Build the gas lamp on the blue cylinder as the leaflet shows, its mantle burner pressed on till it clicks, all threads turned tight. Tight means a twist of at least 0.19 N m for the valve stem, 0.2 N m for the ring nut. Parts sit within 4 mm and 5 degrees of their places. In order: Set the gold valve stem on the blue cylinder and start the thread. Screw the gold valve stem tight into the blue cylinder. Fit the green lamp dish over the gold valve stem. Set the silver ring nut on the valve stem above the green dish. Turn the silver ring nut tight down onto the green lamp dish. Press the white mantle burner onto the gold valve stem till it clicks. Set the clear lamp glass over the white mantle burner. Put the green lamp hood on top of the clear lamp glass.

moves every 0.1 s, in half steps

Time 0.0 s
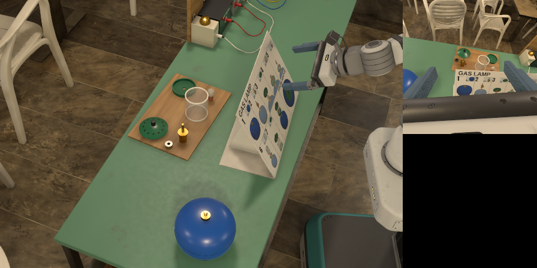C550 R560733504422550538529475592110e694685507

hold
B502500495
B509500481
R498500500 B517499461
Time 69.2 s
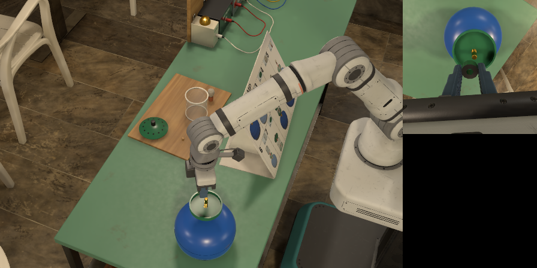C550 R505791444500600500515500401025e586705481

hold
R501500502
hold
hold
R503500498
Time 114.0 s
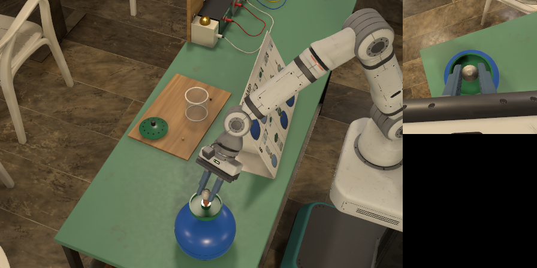C550 R506793440466583455419499559025e600694492

hold
R499496498
R499500498499500498523
hold
hold
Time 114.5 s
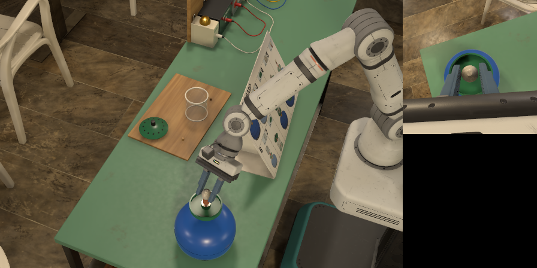C550 R506793440466583455419499559034e600694492

hold
hold
hold
hold
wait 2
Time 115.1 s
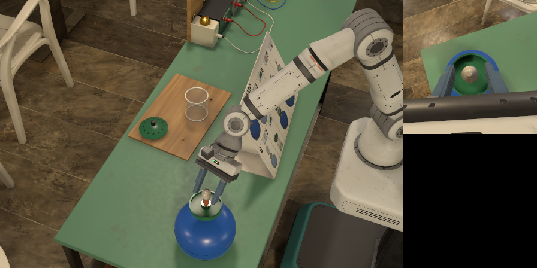C550 R506793440467583455419500559048e599694492

R508484509500500500540
R515464522500500500540
R521446532498502501540
R520442544500504500540
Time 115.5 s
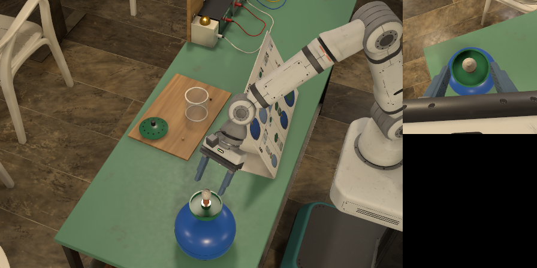C550 R509785445466582454420500560070e605691495

R510448566500506500540
R499456586500508500536
R490470598500508500500
R487482602500506500500
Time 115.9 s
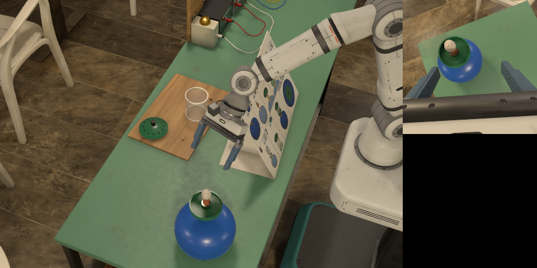C550 R508777464464582456423500564106e612687501

R486492605500506500500
R486498607502506499500
R488504608502506499500
R490510607500506500500
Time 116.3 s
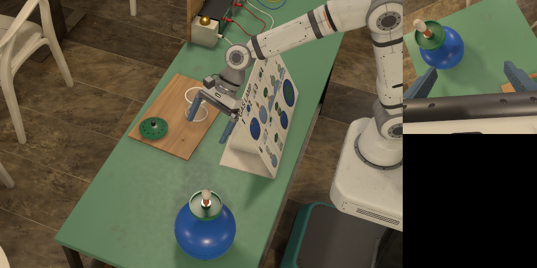C550 R505777487462582458426500567110e612687508

R492516606500506500500
R494520605500506500500
R495524604500506500500
R497526603503506501500
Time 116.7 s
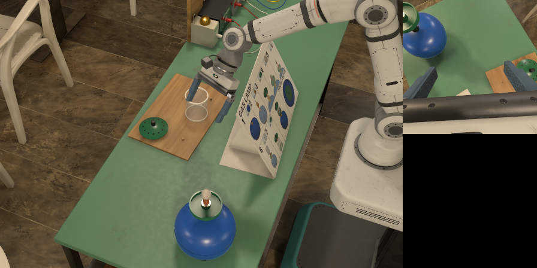C550 R504781510460582459429500570110e608689515

R499530602502506499500
R501532601500506500500
R503536602500506500500
R505538601500506500500
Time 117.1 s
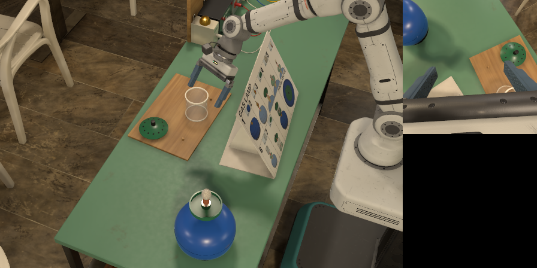C550 R504788532458582461432500573110e604692524

R506542598
R507546595500504500500
R508550594
R509554592
